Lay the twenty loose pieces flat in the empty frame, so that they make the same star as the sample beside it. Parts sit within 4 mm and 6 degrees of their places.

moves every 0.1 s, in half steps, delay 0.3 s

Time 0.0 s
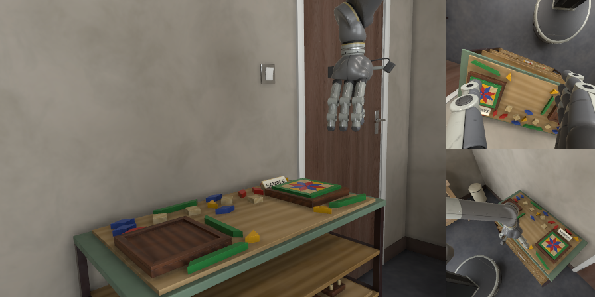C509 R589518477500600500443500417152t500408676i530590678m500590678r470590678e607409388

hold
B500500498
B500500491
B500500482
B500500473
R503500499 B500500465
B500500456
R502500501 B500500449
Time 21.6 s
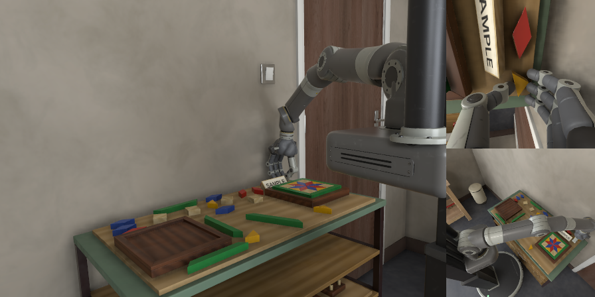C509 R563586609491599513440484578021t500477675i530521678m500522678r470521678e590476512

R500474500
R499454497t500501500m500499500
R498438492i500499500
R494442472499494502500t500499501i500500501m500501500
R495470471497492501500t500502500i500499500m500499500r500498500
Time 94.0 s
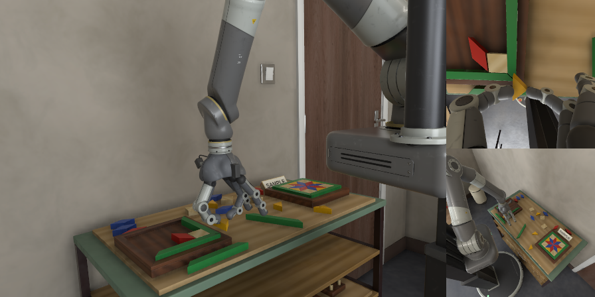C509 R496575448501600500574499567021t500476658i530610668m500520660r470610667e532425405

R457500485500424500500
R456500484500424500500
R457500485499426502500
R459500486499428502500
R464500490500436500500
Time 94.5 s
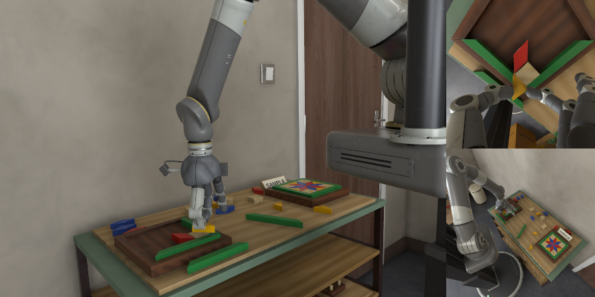C509 R484575444500600501509499600021t500476658i530610668m500520660r470610667e531425411

R469502490500448500500
R473506490500464500500
R479508492499478502500
R489506495499490502500
hold
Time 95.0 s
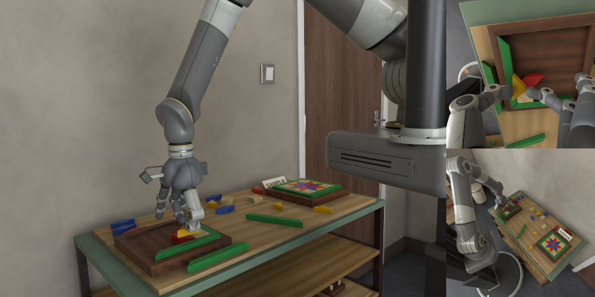C509 R473575441500600501447499585021t500476658i530610668m500520660r470610667e528428416

R500500500
R500500500500500500500
hold
hold
hold
R502502501
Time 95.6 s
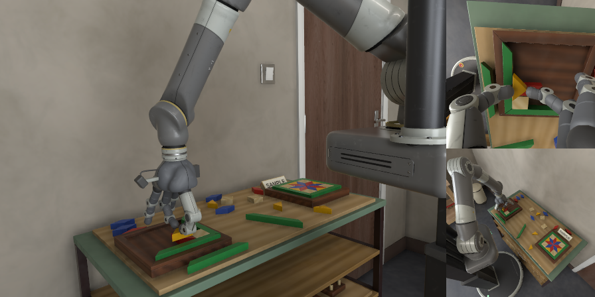C509 R470577440499600500438499579021t500476658i530610668m500520660r470610667e527429417

R503506499501498498500
R501510498
R500512500
R500510500
R500510500
R500510500
R500510500
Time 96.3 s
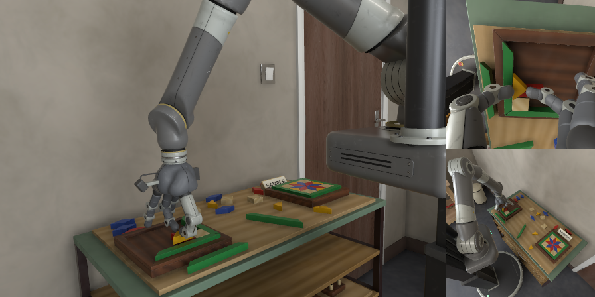C509 R470579440500600501438500578021t500476658i530610668m500520660r470610667e525431417

R500510500
R502510501
R504506500
R506502501
R505500503
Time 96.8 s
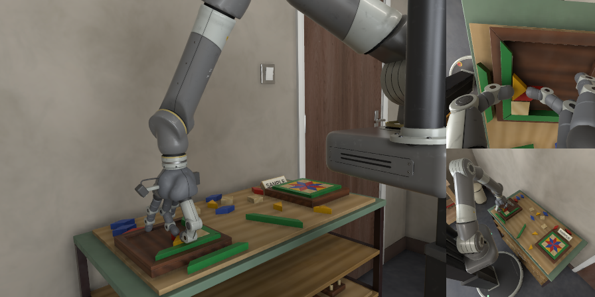C509 R470582440500600501438500578021t500476658i530610668m500520660r470610667e524433417

R505500503
hold
hold
hold
hold
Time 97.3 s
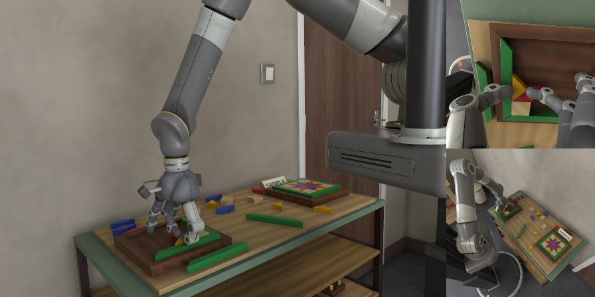C509 R471583440500600501438499578021t500476658i530610668m500520660r470610667e524433418

hold
Rm500499500
Rt500501500m500499500
Rt500499500m500501500
Rt500497500m500503500
Rt500495500m500504500
Rt500494500i500503498m500506500r500503498
Ri500508494r500508494
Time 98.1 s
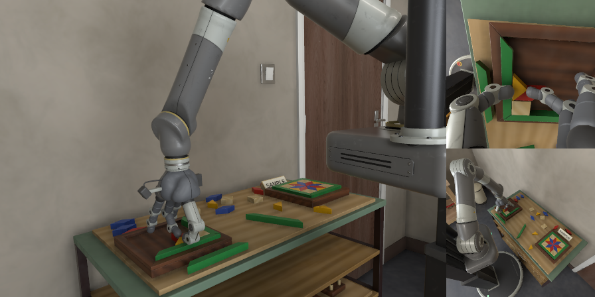C509 R472583440500600501438500578021t500476658i530610668m500521660r470610667e524433418

Ri500511492r500510493
Rt500499500i500509493r500509494
Ri500507495r500506495
Ri500504497r500504497
Rt500501500i500502498
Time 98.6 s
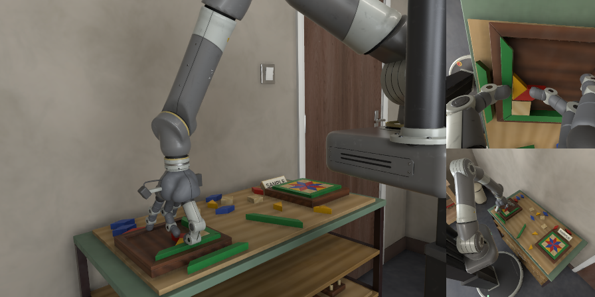C509 R472583440500600501438500578033t500470658i530619662m500527660r470619662e524433418

R496492502500498500500r500505496
R489480510500494500500i500502498r500503497
R480474521503484499500r500501499
R470482529507464497500
R460490534509446496500e488516504
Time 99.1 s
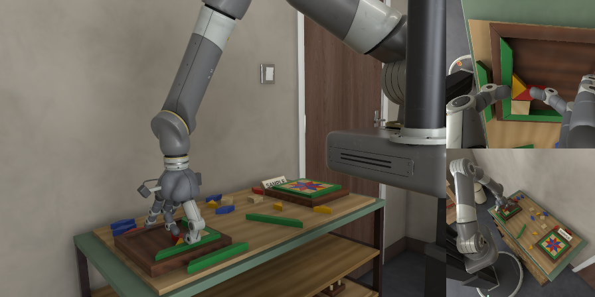C509 R471581441500600501437500577033t500470658i530620661m500527660r470624658e524432418

R454496540512432500500
R452498543513424501500
R453498546514424504500
R450500547513424506500
R449498548512422507500
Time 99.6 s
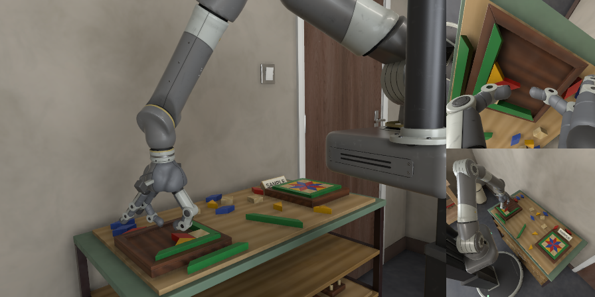C509 R461578450499600509408496540033t500470658i530622659m500527660r470625657e523434421

R451498549511422509500
R451498549509422512500
R453498549508424514500
R452496550505424515500
R453498549502426515500
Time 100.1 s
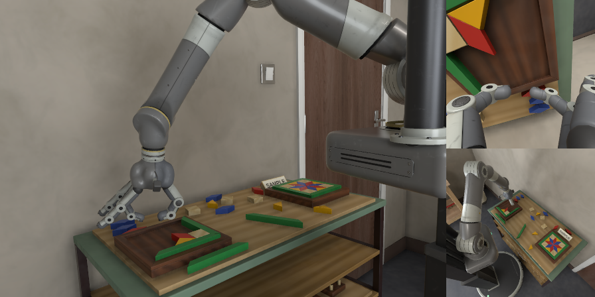C509 R447578463484598514407490465033t500470658i530622659m500527660r470625657e522437433

R454500547500432514500
R457498544499434513500
R458496542496436514500
R459498543494438513500
R460500541493442512500e528608588
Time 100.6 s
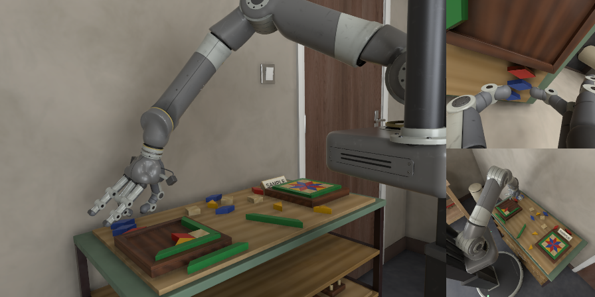C509 R433577476467594500453483413033t500470658i530622659m500527660r470625657e528445461

R462500538494448510500e515612563
R468502537495454509500e495604530
R470508529496468507500
R476512520497482505500
R486508510499492502500
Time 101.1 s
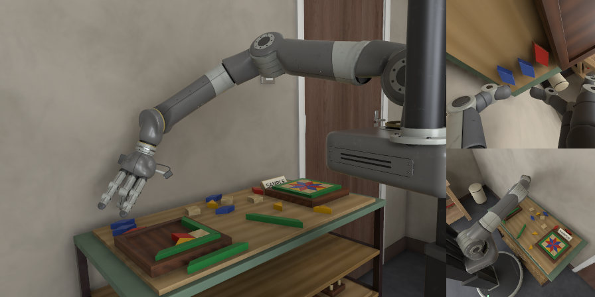C509 R422576487464590476508477403033t500470658i530622659m500527660r470625657e535470486

hold
hold
hold
hold
R500524500499500502500i500502498
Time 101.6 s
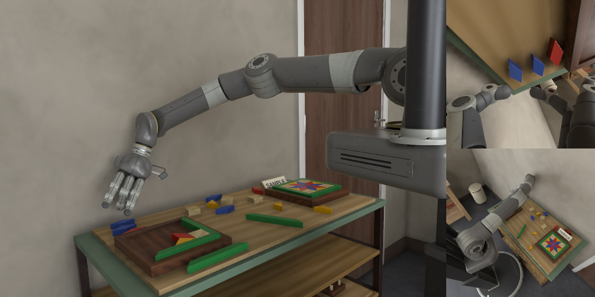C509 R418578491466589470521476405033t500470658i530622659m500527660r470625657e531484485

R500544500t500502500i500500499m500497499r500497502
R498534499i500502498m500498500r500500499
R498512499i500502498m500497499r500499501
R503516499t500499500i500505495m500500501r500502498
R503532499t500500501
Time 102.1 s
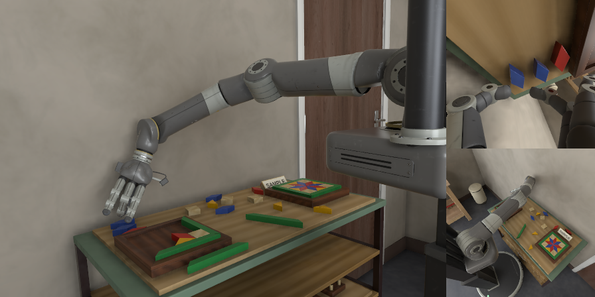C509 R418584491465589469521475405031t500471658i530620661m500526660r470623659e531488485

R500526500r500501499
Rt500501500
Ri500507494
Ri500505495
Ri500505496
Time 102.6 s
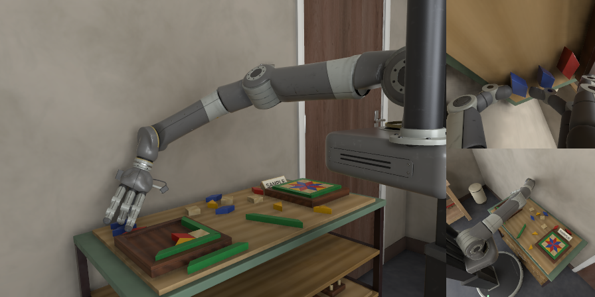C509 R418589491465589469521475405030t500472658i530620661m500525660r470624657e530492484

Ri500503497
Ri500503497
Ri500504497
Rt500504500i500503497m500495500
Rt500505500
Ri500501499m500494500
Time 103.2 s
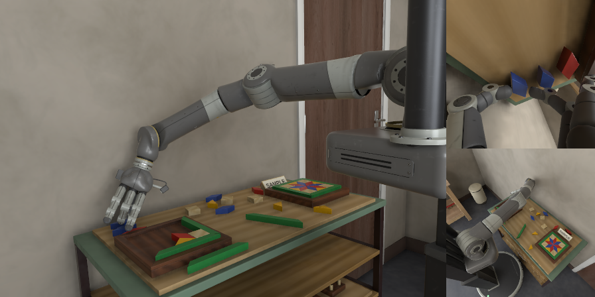C509 R418589491465589469521476405030t500472658i530622660m500525660r470625657e530492484

Rt500499500m500499500
Rt500500499i500497503m500496498r500497503
Ri500493506r500494505
Rt500502499i500493506r500493506
Ri500495504r500492506
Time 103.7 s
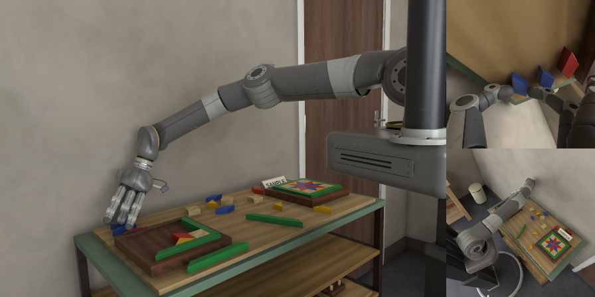C509 R418589491465589469521476405024t500475658i530625657m500522661r470625657e530492484

Ri500495504r500493505
Ri500495504r500493505
R500498500
R500480500
R501458498
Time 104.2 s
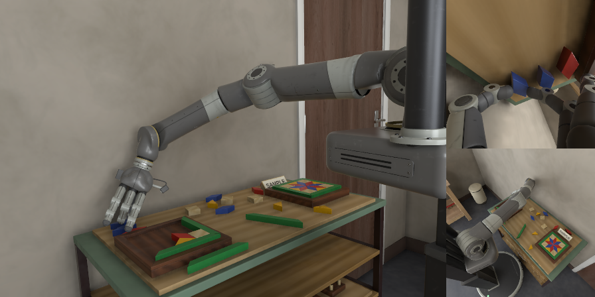C509 R418589491465589469521475405023t500474658i530617664m500521660r470614665e530492484

R509440494500504500500
R513436487500510500500
R517456480500528500500e526408507
R519482477500548500500e514394485
R521496478500558500500e500394462
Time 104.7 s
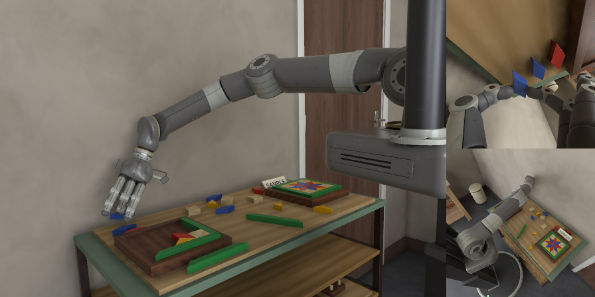C509 R419579490464589470519476405023t500475658i530614666m500521660r470611667e532485486

R521500478501560498500
R521500478501560498500
R518500478500558500500
R517498480500554500500
R517498480501554498500
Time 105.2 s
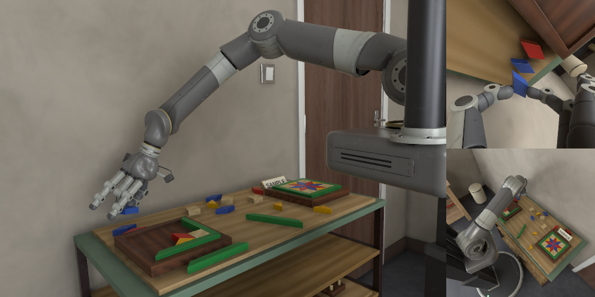C509 R424576484455589491472476407023t500475658i530613666m500521660r470611667e534458479

R515498479501554498500
R514498478501552498500e462478383
R513500480501554498500e466490385
R515500479501556498500e466500380
R513498475501558498500e472508382
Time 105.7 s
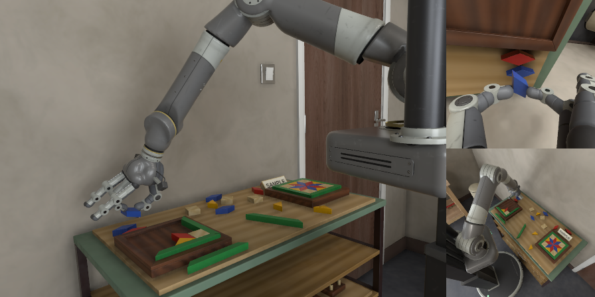C509 R429576479456589514429475434023t500475658i530613666m500521660r470611667e525443452

R516500474501562498500e474522383
R519502474504568498500e475534381
R518502471504574498500e476544391
R516502470501576498500e479552409
R518502471501576498500
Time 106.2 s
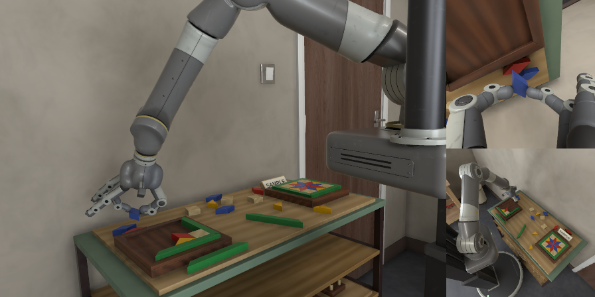C509 R434575474471589535405475483023t500475658i530613666m500521660r470611667e517443423

R521502470501576498500
R519502469499576497500
R519504474499578497500
R520504475499578497500
R520504475499576497500
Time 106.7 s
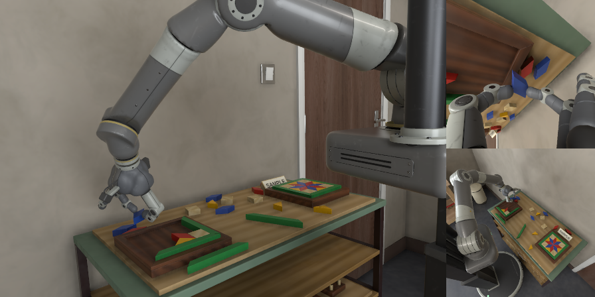C509 R440575467501589545418475551023t500475658i530613666m500521660r470611667e512455401

R522502476499576497500
R523504479498576499500
R523504479498578499500
R523502479498578499500
R524502480498576499500
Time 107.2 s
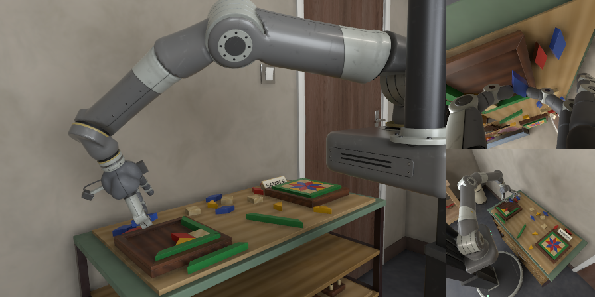C509 R446575460532589532475475594023t500475658i530613666m500521660r470611667e507470402

R525502478498576499500
R525502478498578499500
R526500481497578501500
R528500482497576501500e501484506
R526500481498576499500
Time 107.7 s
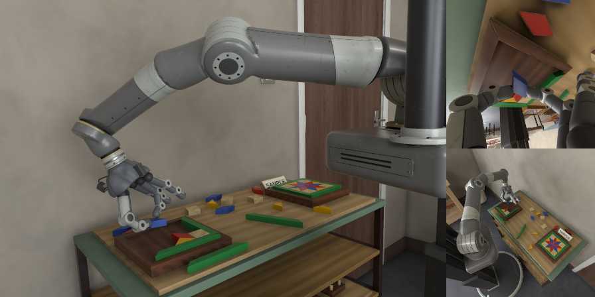C509 R452575453544590502545475586023t500475658i530613666m500521660r470611667e505477412

R525500478500576500500
R527500479500574500500
R526500481499568502500
R522500483500560500500
R519502484498546499500
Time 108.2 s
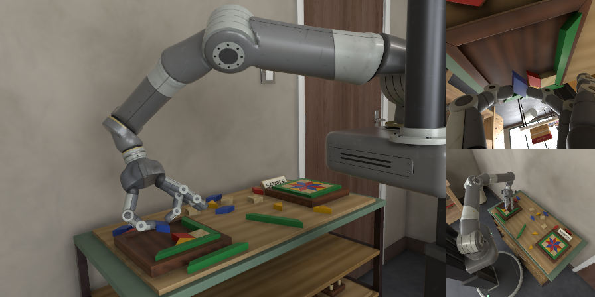C509 R459576447533590471592476533023t500475658i530613666m500521660r470611667e506471412

R519508484500528500500
R516510486500514500500
R507506493500506500500
hold
hold
